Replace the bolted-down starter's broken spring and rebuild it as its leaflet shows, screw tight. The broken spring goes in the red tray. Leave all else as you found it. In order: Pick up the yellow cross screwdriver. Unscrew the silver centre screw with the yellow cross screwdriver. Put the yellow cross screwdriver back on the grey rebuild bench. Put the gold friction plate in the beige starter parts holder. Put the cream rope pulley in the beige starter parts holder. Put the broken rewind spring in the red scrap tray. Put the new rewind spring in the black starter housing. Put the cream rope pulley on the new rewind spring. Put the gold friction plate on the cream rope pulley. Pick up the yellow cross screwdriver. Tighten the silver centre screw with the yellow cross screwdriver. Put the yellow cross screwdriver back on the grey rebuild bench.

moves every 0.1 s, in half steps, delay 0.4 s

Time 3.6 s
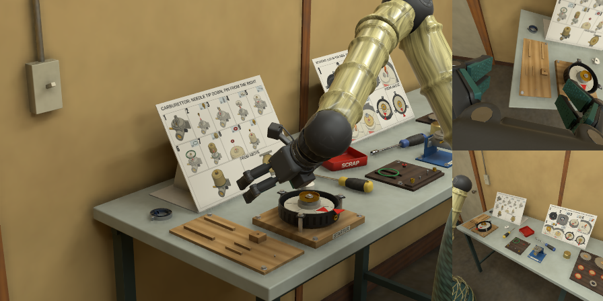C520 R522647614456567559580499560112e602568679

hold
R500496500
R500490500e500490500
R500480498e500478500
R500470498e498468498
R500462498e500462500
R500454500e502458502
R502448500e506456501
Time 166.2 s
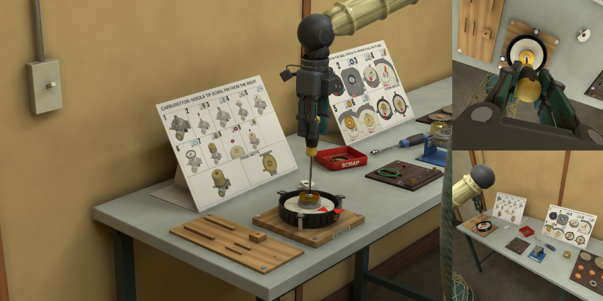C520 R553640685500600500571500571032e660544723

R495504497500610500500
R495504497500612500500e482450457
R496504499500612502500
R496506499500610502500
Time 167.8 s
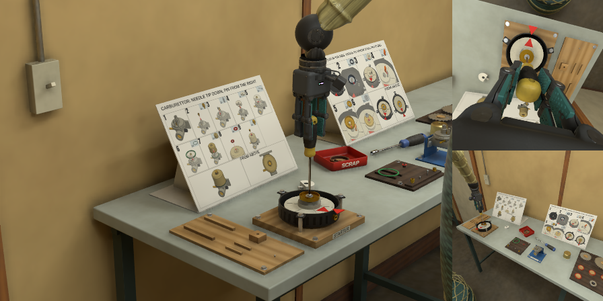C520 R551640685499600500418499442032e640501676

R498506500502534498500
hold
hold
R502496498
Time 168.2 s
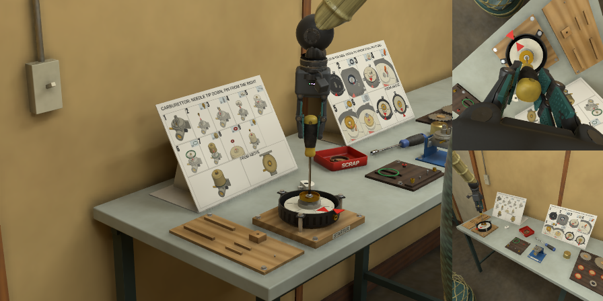C520 R551640686499600500402499522032e630495658

R499488496502490500500
R497488496502450500500
R497494496500408500500e545516577
R500500500500388500500
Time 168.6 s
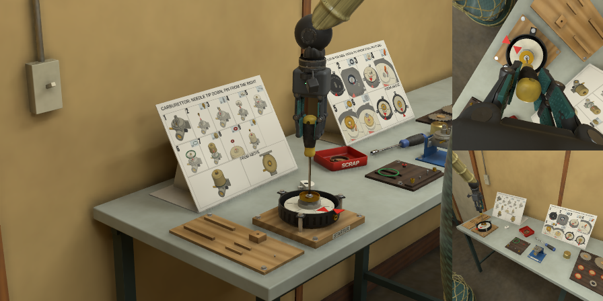C520 R551640686500600500407500536032e628494654

R500500500500384500500e553534600
R499498494500386500500
R499498494500386500500
R501500496500386500500e544552591
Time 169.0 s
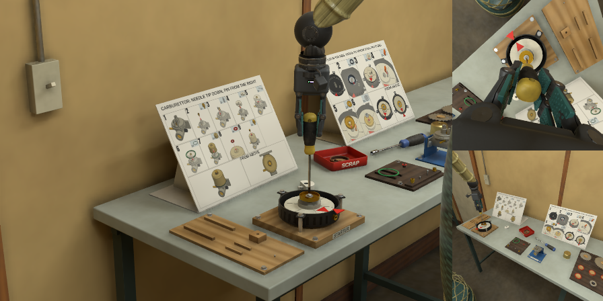C520 R551638685500600501400500501032e633495661

R502500498500384500500
R504500499500384500500e538558584
R504500497502386500500e533560577
R502500498502386500500
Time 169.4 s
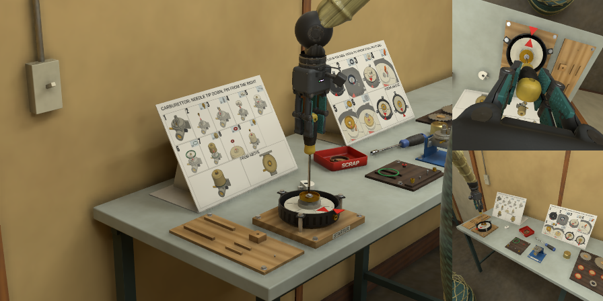C520 R551638685500600500435500424032e644503681

R502500498500384500500
R502500500500386498500e523560559
R504500501500390500500
R502500502500390500500e519554547
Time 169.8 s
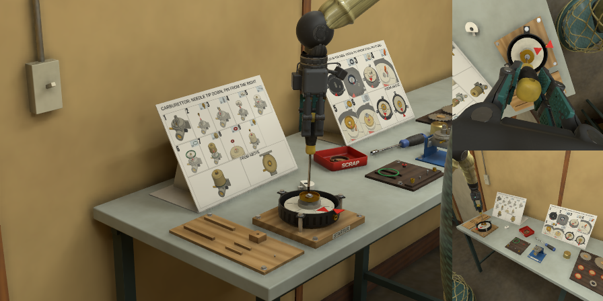C520 R551638684499600500516500401032e652515699

R502498500502390500500
R502500500502392500500e511548537
R502500500500394500500
R501500504500394500500e510546531
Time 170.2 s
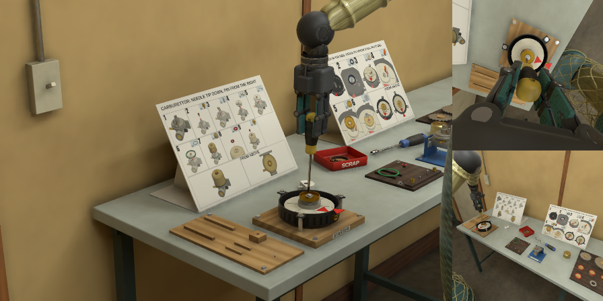C520 R552638684500600500585500447032e657528711

R501500504500394500500
R498500502502394500500e502540524
R498500500502396500500
R498500500500408500500e502534520
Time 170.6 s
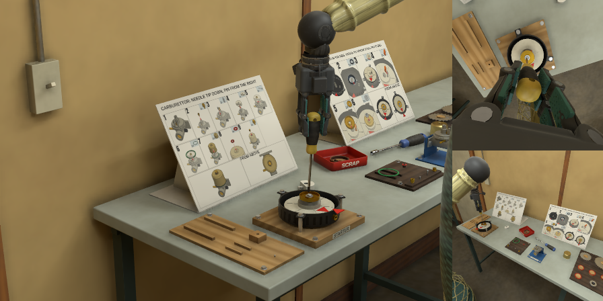C520 R552638685500600500597500526032e660538719

R500500500500448500500
R500498500500484500500
hold
hold
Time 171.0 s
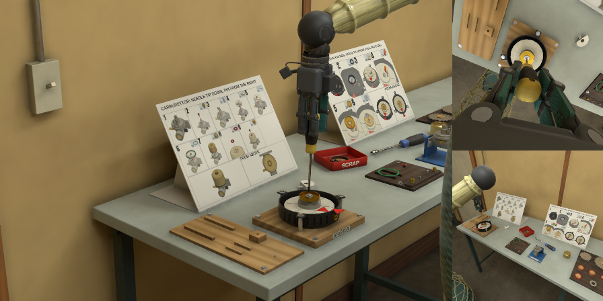C520 R552638685500600500549500587032e661546725

hold
R500504500
R502508500
R502510500500510500500
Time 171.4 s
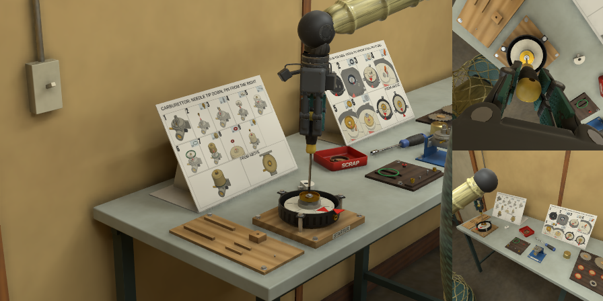C520 R552638686499600500528500596032e662549726

R500510500500528500500
R499508496500558500500e494486491
R499506496500588500500e493474485
R501506496500602500500
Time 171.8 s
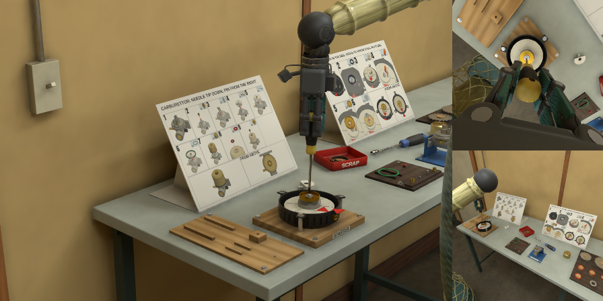C520 R552639686500600500528500596032e662549726

R499506496500606500500e492462477
R499506496500608500500
R497506496500610500500e489460472
R497506496500610500500
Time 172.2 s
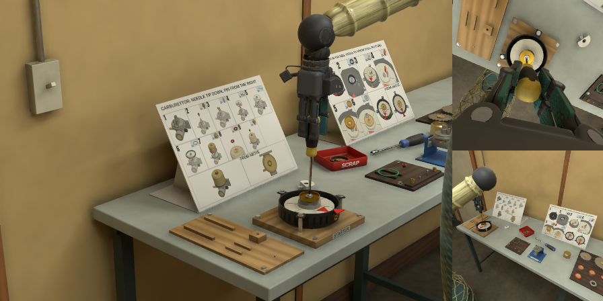C520 R553640685500600500564500577032e661546724

R497506496500610500500
R497506496500610502500e482452461
R495506497500612500500
R496506499500614500500e477448453
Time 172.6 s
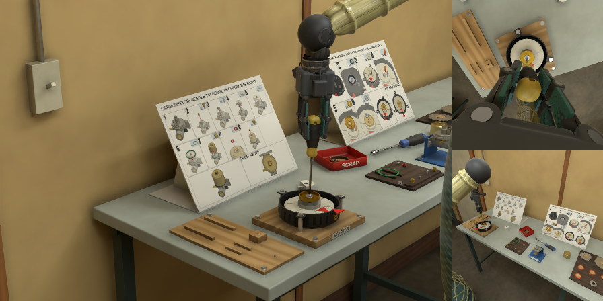C520 R553640685500600500600500507032e659537719

R496506499500614500500
R496506501500614500500
R498506500500614500500e469444433
R498506500500614500500
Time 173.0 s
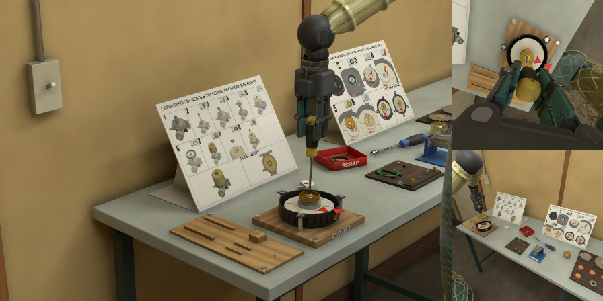C520 R552640684500600500573500431032e656527710

R498506500500614500500e459446424
R498508500500616498500
R498508500500616498500e451452414
R500508502500614498500e451458414
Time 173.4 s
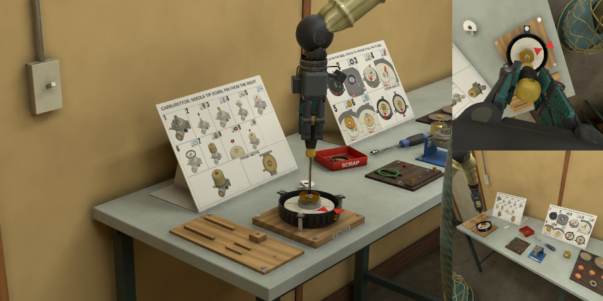C520 R551640684499600500496500400032e651515698

R500508502500614498500e449462412
R500508502500616500500
R500508502500614498500
R502508502500614498500e440478408
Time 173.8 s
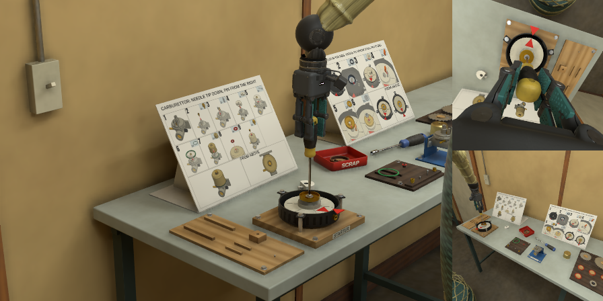C520 R551640685499600500422500438032e643503681

R502508502500616498500e442484407
R502508502500590500500e452492428
R502508500502544500500e470498461
hold
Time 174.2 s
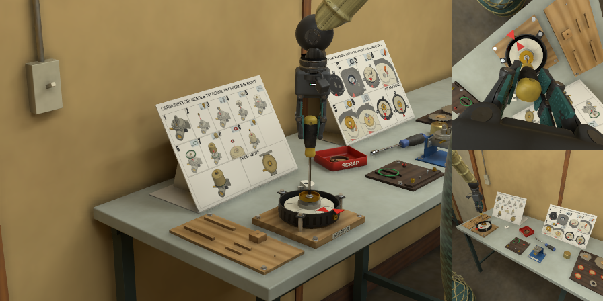C520 R551640686499600500402499518032e632496662

R500508502
hold
R500502500
R500494498
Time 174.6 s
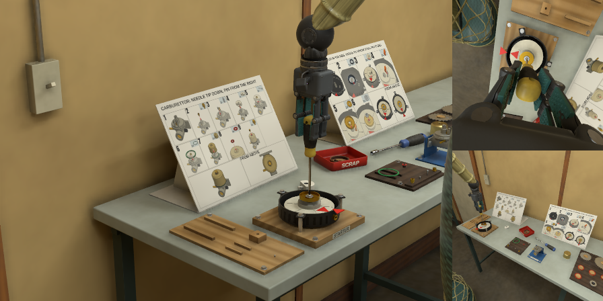C520 R551640686499600500430499572032e625493648

R499488496502474498500
R500490498502428498500
R500496500502396500500e551514584
R500500500500384500500
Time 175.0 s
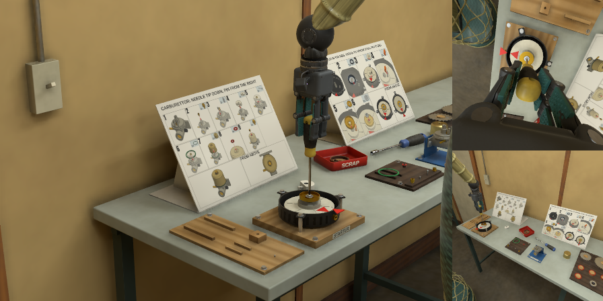C520 R552640686499600499431500572032e625493648

R500500500498384500500
R500498498500386500500e553534598
R499498496500386500500
R502500498500384500500e548546593
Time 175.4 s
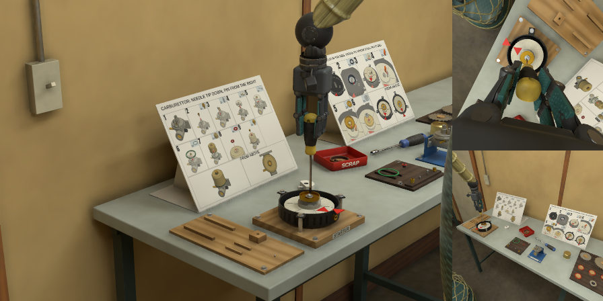C520 R551638685500600501406500534032e631494657

R502502500500384500500
R500500500500386500500e541556586
R500498498500386500500
R502500500500384500500e533560577
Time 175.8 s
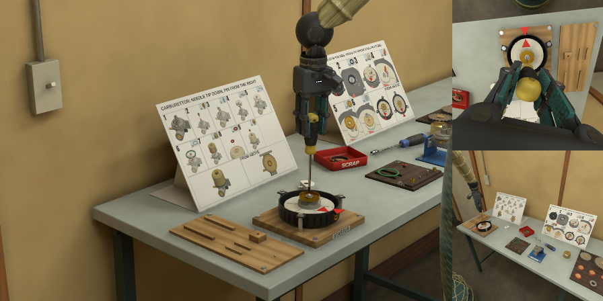C520 R551638685500600500414500450032e642501677

R502500500500384500500
R500500500500384500500e524560565
R500500500502386500500
R500500500502390500500e519556549
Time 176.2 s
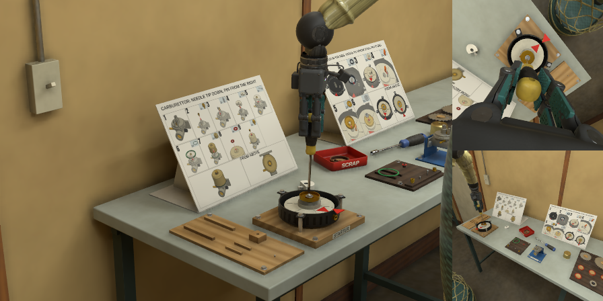C520 R552638685500600500483500401032e651513696

R502500500500390500500
R500500500500390500500
R500500500500390500500e511548537
R500500500500392500500
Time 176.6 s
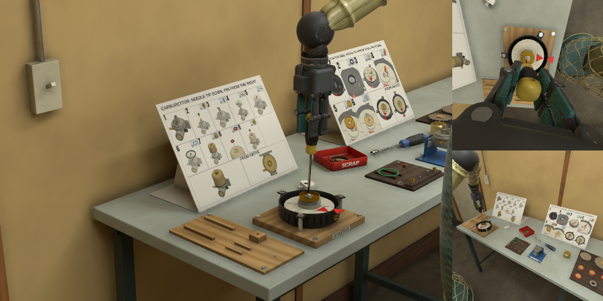C520 R552638685500600500565500424032e656525709

R500500500500394500500e508544531
R498498500502396500500
R498500500502400500500e502538522
R500500500500434500500
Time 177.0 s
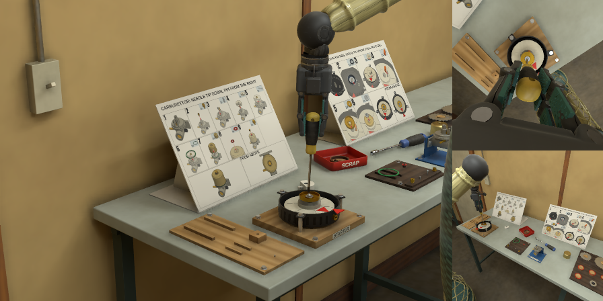C520 R552638685500600500600500496032e659536718

R500500500500476500500
R500498498500496500500
hold
hold
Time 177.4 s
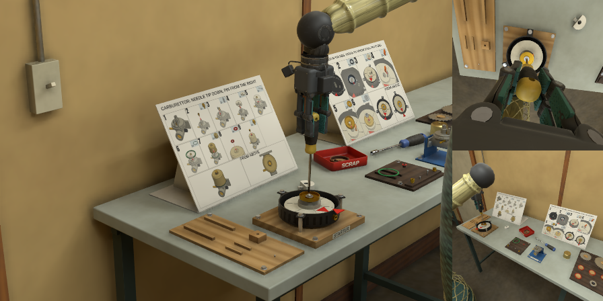C520 R552638686500600501574500568032e661545724

R500502498
R499504496
R499508496500510500500
R500510498500524500500
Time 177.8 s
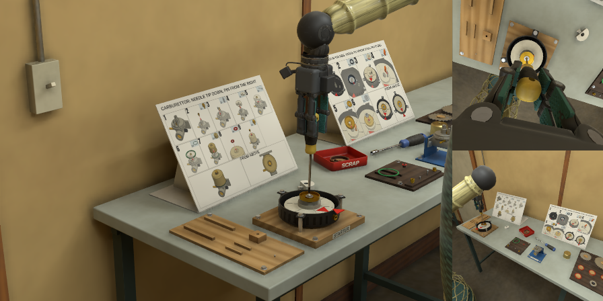C520 R552638686500600500566500575032e661546725

R502508498500556500500e496484491
R502506498498588502500e497474484
R500506498498602502500
R499506496498606500500e491464475
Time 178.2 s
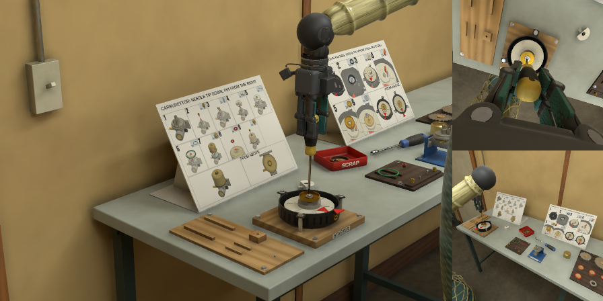C520 R552639685500600500568500573032e660546724

R497504496498608500500
R497504496498610502500e490458469
R500504498498612502500
R500504498500612502500e486452460
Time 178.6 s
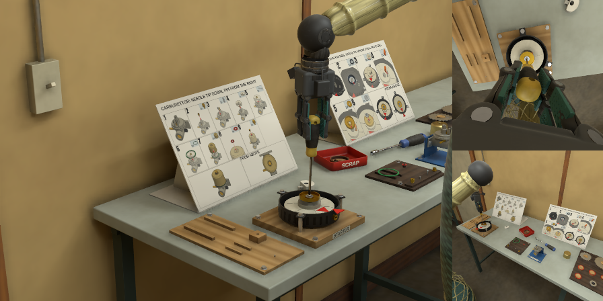C520 R552640685500600500597500525032e659540721

R498504498500614500500
R498504498500614500500e476446448
R498504498500612500500
R498506498500612500500e472444438
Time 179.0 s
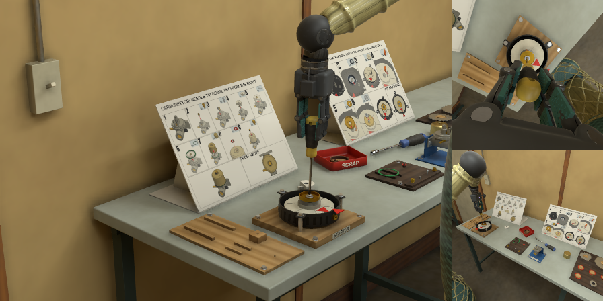C520 R552640685500600500585500447032e657530714

R498506498500594500500
R500506500500564500500
R500506500498546500500
R500506500498542500500e488486482
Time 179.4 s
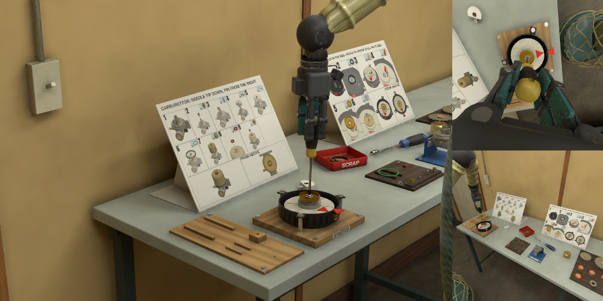C520 R552640684500600500518500402032e653519703

R500506500498540500500
R498500500500486500500
hold
hold
